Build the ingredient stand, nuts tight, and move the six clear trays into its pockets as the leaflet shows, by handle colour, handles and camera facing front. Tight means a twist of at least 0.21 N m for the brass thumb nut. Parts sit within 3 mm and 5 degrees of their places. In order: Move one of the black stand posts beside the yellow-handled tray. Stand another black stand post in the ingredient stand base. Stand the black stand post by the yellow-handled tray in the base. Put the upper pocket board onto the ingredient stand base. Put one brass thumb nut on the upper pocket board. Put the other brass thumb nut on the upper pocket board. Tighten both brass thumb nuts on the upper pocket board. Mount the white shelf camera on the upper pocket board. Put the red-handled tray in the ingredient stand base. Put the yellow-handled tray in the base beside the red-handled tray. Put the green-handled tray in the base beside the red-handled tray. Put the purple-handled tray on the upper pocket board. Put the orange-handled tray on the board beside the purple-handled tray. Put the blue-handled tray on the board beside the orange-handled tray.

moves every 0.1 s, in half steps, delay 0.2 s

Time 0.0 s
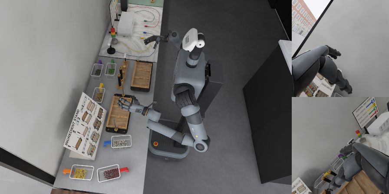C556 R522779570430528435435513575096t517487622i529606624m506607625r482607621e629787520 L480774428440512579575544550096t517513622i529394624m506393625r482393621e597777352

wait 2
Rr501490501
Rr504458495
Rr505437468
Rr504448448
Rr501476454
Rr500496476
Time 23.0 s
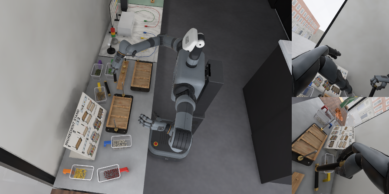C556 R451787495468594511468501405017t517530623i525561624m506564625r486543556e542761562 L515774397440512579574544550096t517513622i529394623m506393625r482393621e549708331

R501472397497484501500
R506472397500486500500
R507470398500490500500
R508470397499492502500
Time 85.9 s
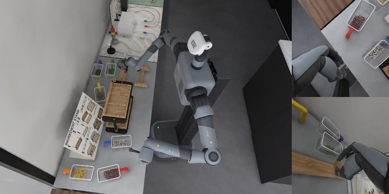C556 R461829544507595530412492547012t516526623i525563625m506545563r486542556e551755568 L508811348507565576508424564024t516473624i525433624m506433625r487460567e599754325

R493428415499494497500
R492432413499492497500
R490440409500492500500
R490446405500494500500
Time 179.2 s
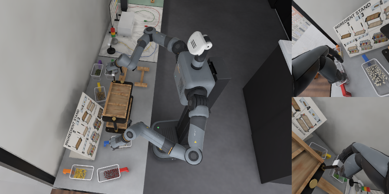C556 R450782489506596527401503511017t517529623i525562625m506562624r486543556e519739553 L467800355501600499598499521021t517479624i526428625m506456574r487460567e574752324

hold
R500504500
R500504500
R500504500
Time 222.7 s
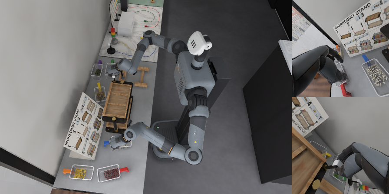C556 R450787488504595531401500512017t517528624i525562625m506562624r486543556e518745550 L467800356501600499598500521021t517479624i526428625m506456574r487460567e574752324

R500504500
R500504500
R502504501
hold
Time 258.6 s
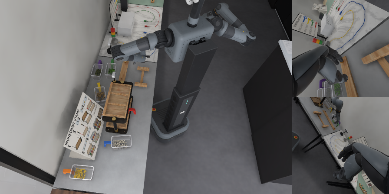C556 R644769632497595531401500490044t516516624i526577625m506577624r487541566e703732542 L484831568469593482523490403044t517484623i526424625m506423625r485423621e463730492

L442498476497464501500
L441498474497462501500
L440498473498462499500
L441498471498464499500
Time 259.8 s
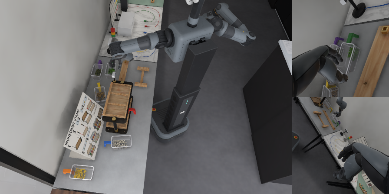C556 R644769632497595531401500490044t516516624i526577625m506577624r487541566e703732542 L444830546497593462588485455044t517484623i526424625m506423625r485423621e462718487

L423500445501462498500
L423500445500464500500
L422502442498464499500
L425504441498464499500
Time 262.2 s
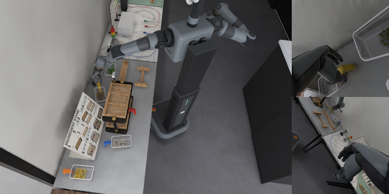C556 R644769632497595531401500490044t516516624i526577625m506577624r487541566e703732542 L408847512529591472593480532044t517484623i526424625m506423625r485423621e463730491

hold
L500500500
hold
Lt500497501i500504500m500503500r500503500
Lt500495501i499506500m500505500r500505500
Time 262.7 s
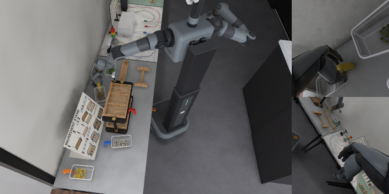C556 R644769632497595531401500490044t516516624i526577625m506577624r487541566e703732542 L409848512529592472593480532044t517484623i526424625m506423625r485423621e463731491

Lt500495500i499507500m500505500
Lt500494500i499507500m500505500r500505500
Lt500494500i499507500m500505500r500505500
Lt500495500i499507500m500505500r500505500
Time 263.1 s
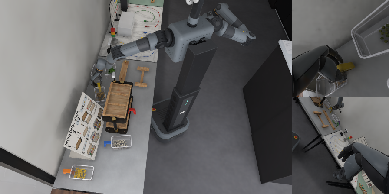C556 R644769632497595531401500490044t516516624i526577625m506577624r487541566e703732542 L409848512529592472593480532033t517479624i526431625m506429625r485428621e463731491

Lt500495500i499507500m500505500r500505500
Lt500495500i500502500m500505500r500505500
Lt500499499i500501499m500505500r500505500
Lm500506500r500505500
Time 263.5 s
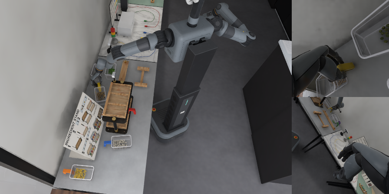C556 R644769632497595531401500490044t516516624i526577625m506577624r487541566e703732542 L409848512529592472593480532023t517475624i525436626m506435625r486434621e463731491

Lt500497499i500504499m500501500r500505500
Lt502480495i499512497m500503498r501507500
Lt504465488i498519493m500507496r500504499
Lt506455479i498525489m500511494r501507497
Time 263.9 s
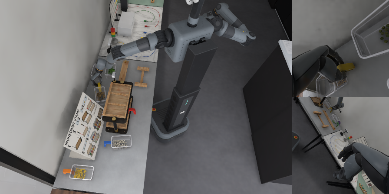C556 R644769632497595531401500490044t516516624i526577625m506577624r487541566e703732542 L409848512529592472593480532020t517474624i525438625m506438624r486439622e463731491

Lt505457480m500510495r501508497
Lr501507497
hold
hold
L500488500
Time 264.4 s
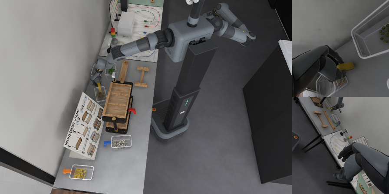C556 R644769632497595531401500490044t516516624i526577625m506577624r487541566e703732542 L409848512529592472593481532018t517472624i525438625m506438624r486439621e463731491

L502474501500502500500
L505452503500508500500
L512434502498516499500
L528434507498526499500
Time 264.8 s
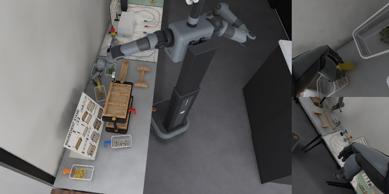C556 R644769632497595531401500490044t516516624i526577625m506577624r487541566e703732542 L409843512528592472594481529018t517472624i525438625m506438624r486439621e463726489

L546446512498534499500
L557464514498536499500
L562478512498536499500
L564488513499536497500
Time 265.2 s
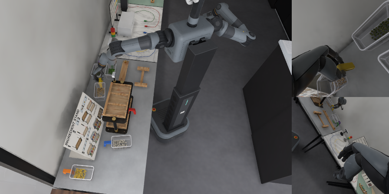C556 R644769632497595531401500490044t516516624i526577625m506577624r487541566e703732542 L420831514519592464598481503018t517472624i525438625m506438624r486439621e463712483

L567494513499536497500
L569498512498536499500
L571500513498536499500
L572504511500536500500
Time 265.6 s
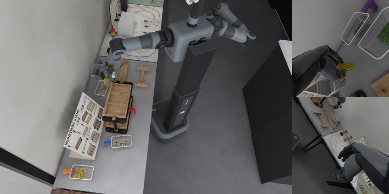C556 R644769632497595531401500490044t516516624i526577625m506577624r487541566e703732542 L432829517510591460596481479018t516472624i525438625m506438624r486439621e465706480

L571506508500536500500
L571508508498536499500
L572508507497536501500
L572508507499536502500
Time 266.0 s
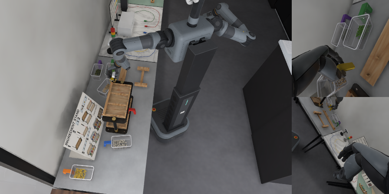C556 R644769632497595531401500490044t516516624i526577625m506577624r487541566e703732542 L448830519498591459586481454018t516472624i525438625m506438624r486439621e466706478

L572508507500536500500
L572508502498536499500e499512502
L571508501498536499500e499514502
L570504503500536500500
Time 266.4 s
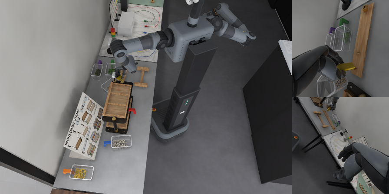C556 R644769632497595531401500490044t516516624i526577625m506577624r487541566e703732542 L463832520486591460570481432018t516472624i525438625m506438624r486439621e466709477

L571504497499536502500
L570504494499536502500
L568504493499536502500
L569502491498538499500
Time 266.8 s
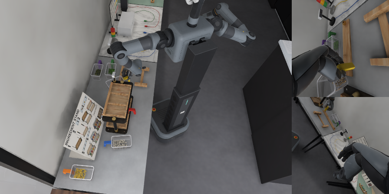C556 R644769632497595531401500490044t516516624i526577625m506577624r487541566e703732542 L480833520474591467546481413018t516472624i525438625m506438624r486439621e466713475

L570500489498538499500i498526488m500510496
L572498486500536500500
L575496478499536502500
L580494472499536502500
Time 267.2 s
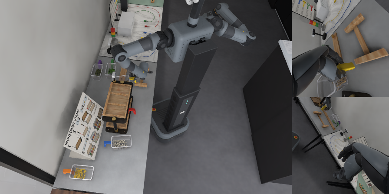C556 R644769632497595531401500490044t516516624i526577625m506577624r487541566e703732542 L493833518467591474523481405018t516472624i525438625m506438624r486439621e467717473

L584494465500534500500
L589492456500528500500
L590488447500520500500
L587486437500510500500e521538480
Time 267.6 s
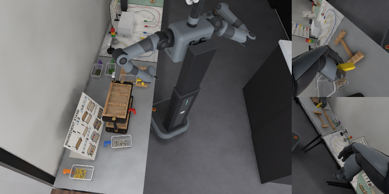C556 R644769632497595531401500490044t516516624i526577625m506577624r487541566e703732542 L514831510460590484497481402018t516472624i525438625m506438624r486439621e470722470

L582488429t507459481r501509496
L572488426
L567488419
L553490411
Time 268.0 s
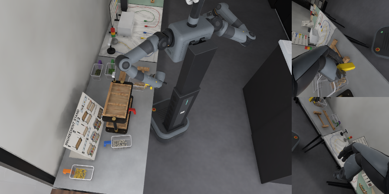C556 R644769632497595531401500490044t516516624i526577625m506577624r487541566e703732542 L529829496460590485494481402018t517472624i525438625m506438624r486439621e475730464

L536494408r500507497
L506502413
L476508424
L442514444
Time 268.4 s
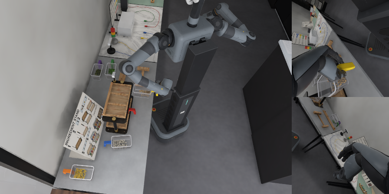C556 R645769631497595531401500490044t516516624i526577625m506577624r487541566e703732542 L537828477460590485494481402018t517472624i525438625m506438624r486439621e480731458

L419520461
L402524479
L399526491
L408522500
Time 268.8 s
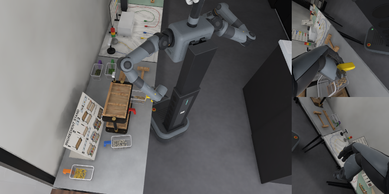C556 R644769632497595531401500490044t516516624i526577625m506577624r487541566e703732542 L521832467460590485494481402018t517472624i525438625m506438624r486439621e475722461

L422518504
L444512505
L467508502
L486502501
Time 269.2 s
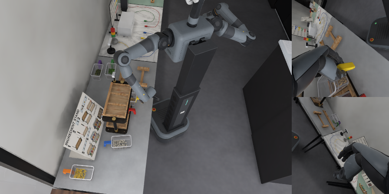C556 R644769632497595531401500490044t516516624i526577625m506577624r487541566e703732542 L504836468460590485494481402018t517472624i525438625m506438624r486439621e472716465

hold
hold
L500500500
hold
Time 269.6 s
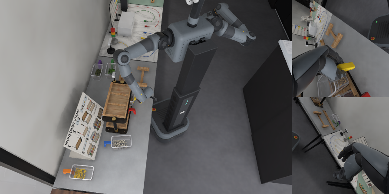C556 R644769632497595531401500490044t516516624i526577625m506577624r487541566e703732542 L502837468460590485494481402018t517472624i525438625m506438624r486439621e472715466

hold
L489510499502502501500e496510507
L476520498503504499500
L469518503498504499500
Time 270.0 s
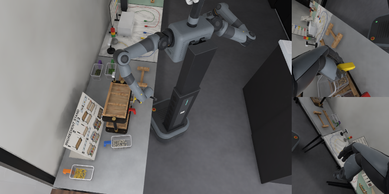C556 R644769632497595531401500490044t516516624i526577625m506577624r487541566e703732542 L501838468460590485494481402018t517472624i525438625m506438624r486439621e471716466

L468508505491502500500
L475504507489500503500
L488506505491500504500
L495508504495500501500
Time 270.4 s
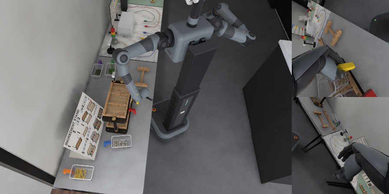C556 R644769632497595531401500490044t516516624i526577625m506577624r487541566e703733542 L494841468460590482492477403018t517472624i525438625m506438624r486439621e470715468

L496510502
L498508503
L501504507
L501502505504500500500
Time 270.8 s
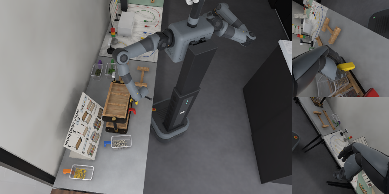C556 R644769631497595531401500490044t516516624i526577625m506577624r487541566e703733542 L494843469459589480492475404018t517472624i525438625m506438624r486439621e470716468

L501502498507500499500
L499504493509500500500
L499506493512500500500
L499504493
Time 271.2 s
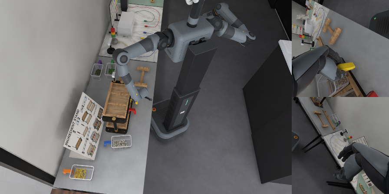C556 R644769632497595531401500490044t516516624i526577625m506577624r487541566e703733542 L494843469460590484492479402018t517472624i525438625m506438624r486439621e470718468

L500502496504500500500
hold
hold
L500500500t505459481i498527487m500509496
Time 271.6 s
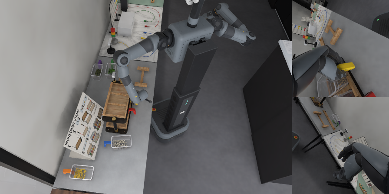C556 R644769632497595531401500490044t516516624i526577625m506577624r487541566e703733542 L494844468460591488492484402018t517472624i525438625m506438624r486440621e471719467

hold
hold
hold
Lt503474491i499517494m500506498r500504499
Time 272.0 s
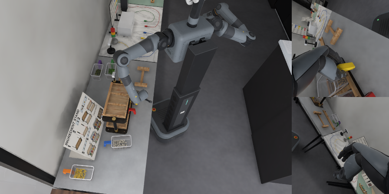C556 R644769632497595531401500490044t516516624i526577625m506577624r487541566e703733542 L494844468460591488492484402018t517472624i525438625m506438624r486440621e471719467

Lt500495499i500503499m500501500r500501500
Lt500501500i500499500m500499500r500499500
Lt500501500i500499500m500498500r500498500
Lt500501500i500498500r500498500
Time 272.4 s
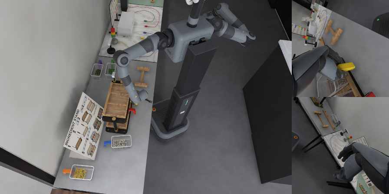C556 R644769632497595531401500490044t516516624i526577625m506577624r487541566e703733542 L494844468460591488492484402021t517474624i525436625m506437625r486439621e471719467

Lt500502500i500498500m500497500r500497500
Lt500505499i501492499m500493499r499492500
Lt500509499i501488499m500488500r499489500
Lt500508500r499489500
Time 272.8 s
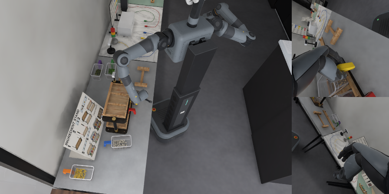C556 R644769632497595531401500490044t516516624i526577625m506577624r487541566e703733542 L494844468460591488492484402027t517477624i525433625m506434624r486435621e471719467

Lt500504500r499493500
Li500499500
Lm500499500
Lr500499500
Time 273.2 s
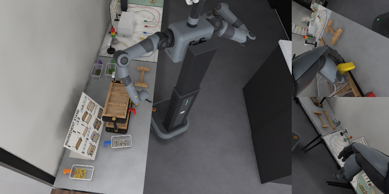C556 R644769632497595531401500490044t516516624i526577625m506577624r487541566e703733542 L494844468460591488492484402044t517484623i526423624m506423625r485423621e471719467

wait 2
L504490500
L510478503
L518462505
L523452508
L520458521
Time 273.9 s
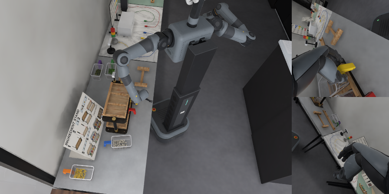C556 R644769632497595531401500490044t516516624i526577625m506577624r487541566e703733542 L495841469460591488492484402044t517484623i526423624m506423625r485423621e471716467

L515474538
L507492564501494498500
L502506586501486498500
L496516599503478499500
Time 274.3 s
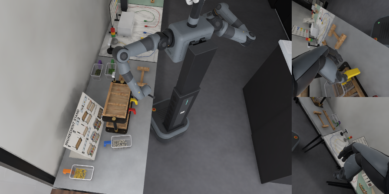C556 R645769631497595531401500490044t516516624i526577625m506577624r487541566e703733542 L499833477461591487494484402044t517484623i526423624m506423625r485423621e470710468

L492518603503472499500
L486518602504468500500
L482516600504466500500
L477510593504464500500e494538519
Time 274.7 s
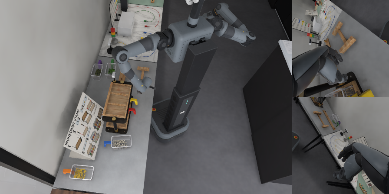C556 R644769632497595531401500490044t516516624i526577625m506577624r487541566e703733542 L498837496464591482510485402044t517483623i526423624m506423625r485423621e469716470

L472506585504464500500e492532523
L466504580504464500500
L464500579503464502500
L461498577505464503500
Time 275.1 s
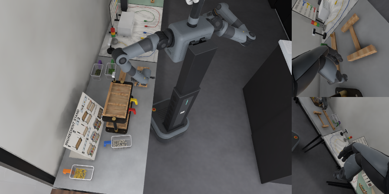C556 R644769632497595531401500490044t516516624i526577625m506577624r487541566e703732542 L492839516470592476537488408044t517483623i526423624m506423625r485423621e467724474

L456496574505464503500
L450494575503464502500
L447492578503464502500e491522536
L441490579503464502500e491522543
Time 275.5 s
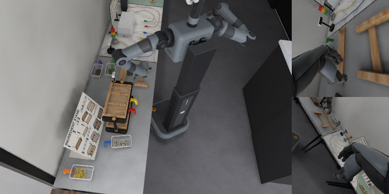C556 R644769632497595531401500490044t516516624i526577625m506577624r487541566e703732542 L484839533476593471561491421044t517483623i526423624m506423625r485423621e466730480

L437488582503464502500e491520543
L435486582502466504500
L433486581502468504500
L431486581502470504500
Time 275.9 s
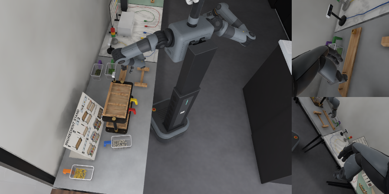C556 R644769632497595531401500490044t516516624i526577625m506577624r487541566e703732542 L470837550484593467580493441044t517483623i526423624m506423625r485423621e465735489

L429488580502470504500
L429488580502470504500e501522558
L428488579503472502500e503520564
L427490576502472504500e507522568
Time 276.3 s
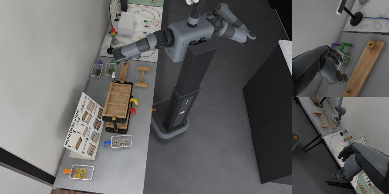C556 R644769632497595531401500490044t516516624i526577625m506577624r487541566e703732542 L455834568490593465592496461044t517483623i526423624m506423625r485423621e465741501

L429494572502472504500
L437502563502474504500
L446508550502476504500
L465512529502482504500
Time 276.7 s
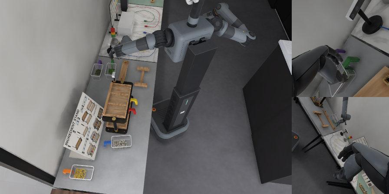C556 R644769632497595531401500490044t516516624i526577625m506577624r487541566e703732542 L438833586497594465599498485044t517483623i526423624m506423625r485423621e467746517

L483512509501488503500
L494508499
L499504497501500503500
hold
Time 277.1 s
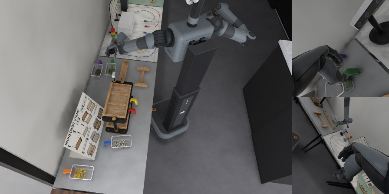C556 R644769632497595531401500490044t516516624i526577625m506577624r487541566e703732542 L433835590499594465600499495044t517483623i526423624m506423625r485423621e470749524

hold
L501506498
L502516497
L502528492
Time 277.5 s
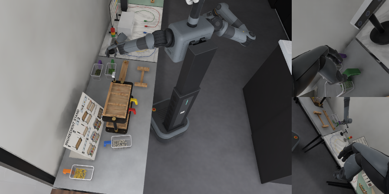C556 R644769632497595531401500490044t516516624i526577625m506577624r487541566e703732542 L433836589498594466600500495044t517483623i526423624m506423625r485423621e470749523

L502536488
L502540485
L499538486
L499530490
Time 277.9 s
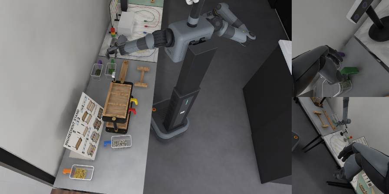C556 R644769632497595531401500490044t516516624i526577625m506577624r487541566e703732542 L434842587498594466600500494044t517483623i526423624m506423625r485423621e473753524

L499520493
L500508496
L501502498
hold
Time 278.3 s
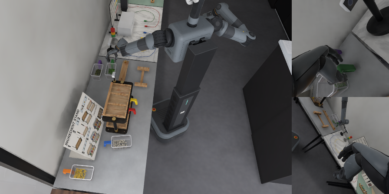C556 R644769632497595531401500490044t516516624i526577625m506577624r487541566e703732542 L433848585498594466600500495044t517483623i526423624m506423625r485423621e474755524

hold
Lt500497500i500502500m500503500r500503500
Lt500495500i500504500m500505500r500505500
Li500504500m500505500
Lt500496500i500504500m500505500r500505500
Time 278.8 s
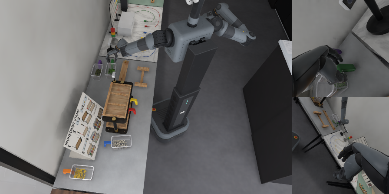C556 R644769632497595531401500490044t516516624i526577625m506577624r487541566e703732542 L433848585498594466600500495040t517481623i526425624m506426625r485425621e474755524

Lt500497500i500504500m500505500r500505500
Lt500497500i500504500m500505500r500505500
Lt500497500i500504500m500505500r500505500
Lt500496500i500504500m500505500r500505500
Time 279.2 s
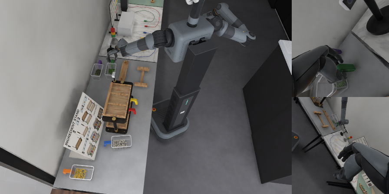C556 R644769632497595531401500490044t516516624i526577625m506577624r487541566e703732542 L433848585498594466600500495030t517477623i526430624m506432625r485431621e474755524

Lt500496500i500504500m500505500r500505500
Lt500496500i500504500m500505500r500505500
Lt500501500i500504500m500501500r500505500
Li500504500r500500499
